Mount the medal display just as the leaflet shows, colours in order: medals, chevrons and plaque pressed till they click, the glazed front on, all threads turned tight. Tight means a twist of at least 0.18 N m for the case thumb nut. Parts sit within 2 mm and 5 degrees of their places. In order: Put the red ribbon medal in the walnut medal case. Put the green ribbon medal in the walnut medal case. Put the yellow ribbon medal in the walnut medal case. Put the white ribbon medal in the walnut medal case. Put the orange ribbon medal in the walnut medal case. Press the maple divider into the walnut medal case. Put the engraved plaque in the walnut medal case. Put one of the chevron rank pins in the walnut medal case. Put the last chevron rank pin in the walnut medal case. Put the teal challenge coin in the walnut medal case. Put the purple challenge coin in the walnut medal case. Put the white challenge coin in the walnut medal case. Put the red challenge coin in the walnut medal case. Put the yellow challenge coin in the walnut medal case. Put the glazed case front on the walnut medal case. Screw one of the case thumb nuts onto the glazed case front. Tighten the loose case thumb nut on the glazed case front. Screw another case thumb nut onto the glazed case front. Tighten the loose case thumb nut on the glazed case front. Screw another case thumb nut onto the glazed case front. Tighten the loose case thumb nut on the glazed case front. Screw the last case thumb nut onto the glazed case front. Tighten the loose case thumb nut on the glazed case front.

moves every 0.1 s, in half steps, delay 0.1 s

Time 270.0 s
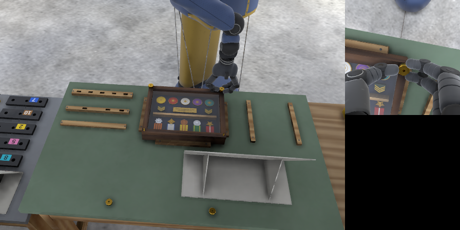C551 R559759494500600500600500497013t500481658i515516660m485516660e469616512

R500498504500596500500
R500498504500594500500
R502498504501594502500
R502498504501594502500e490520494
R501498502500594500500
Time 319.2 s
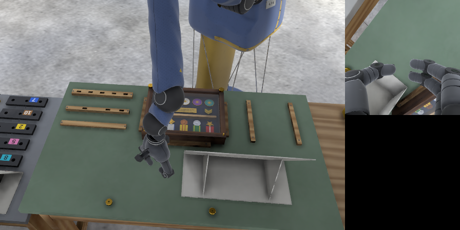C551 R488745384500600500438500579027t500474658i515524660m485524660e493600484

hold
hold
hold
hold
R473498491
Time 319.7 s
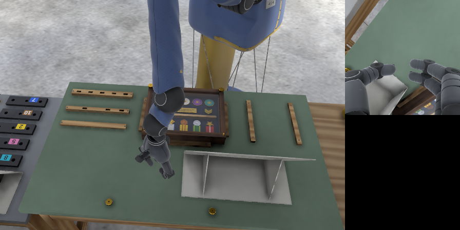C551 R488746384500600500438500579027t500474658i515524660m485524660e493601483

R446500478
R427504468
R418504463
R414502463
R414500463
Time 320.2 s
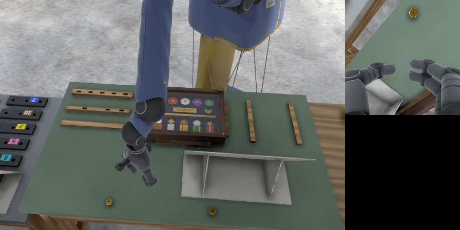C551 R471747376500600501438500579027t500474658i515524660m485524660e493607478

R414504463
R416514464
R425532469
R437550474
R458560483
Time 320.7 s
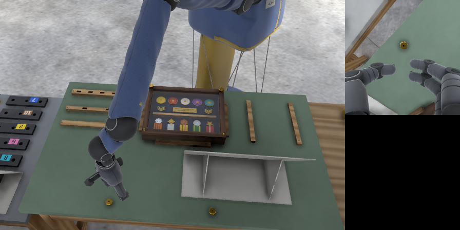C551 R448753365500600501438499578027t500474658i515524660m485524660e494621468

R477558494
R491544500
R499526503
R502510504
hold
